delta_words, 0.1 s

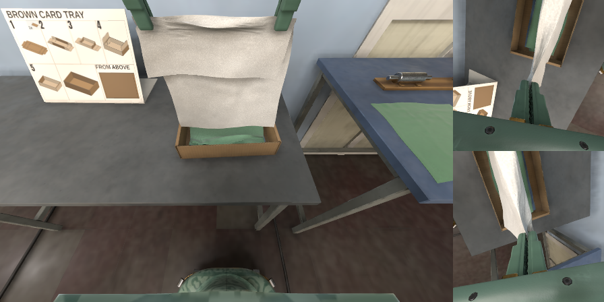R 84 68 295, -3 94 34, -4 -34 94, 2. L -121 65 288, -1 94 34, 2 34 -94, 2. Base. Head 0 54. Camera 399, 0 81 58, 100 0 0

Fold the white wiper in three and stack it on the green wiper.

R down 1 tipaway 0 close 2 L left 2 down 1 tipaway 0 close 2 B500489500
